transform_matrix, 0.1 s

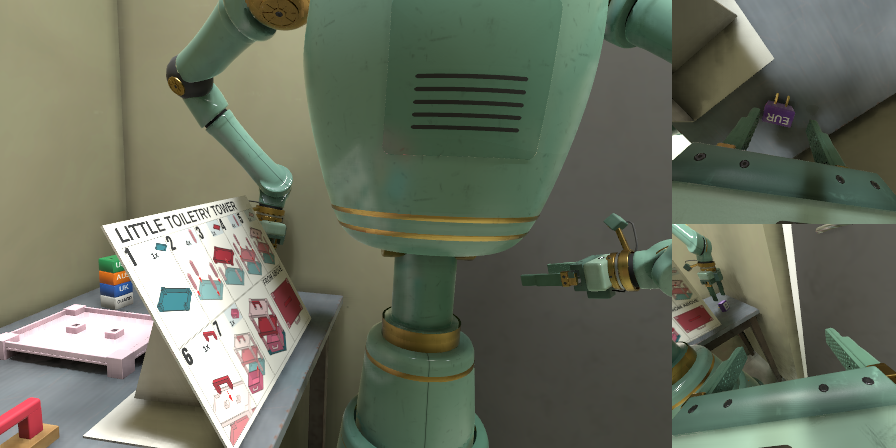R 146 -257 141, 71 65 -28, 68 -73 3, 110. L 295 335 80, -12 16 -98, 82 57 -1, 66. Base. Camera -631 124 346, 99 3 -16, 4 -100 4
right matrix: 0.186 0.683 0.706 0.146 0.211 -0.730 0.650 -0.257 0.960 0.028 -0.280 0.141; gripper: 0.110
left matrix: -0.556 0.823 -0.117 0.295 0.808 0.568 0.158 0.335 0.197 -0.007 -0.980 0.080; gripper: 0.066
base: 0.000 0.000 0.000

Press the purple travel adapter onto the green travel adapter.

left matrix: -0.544 0.830 -0.122 0.294 0.813 0.557 0.171 0.328 0.210 -0.007 -0.978 0.067
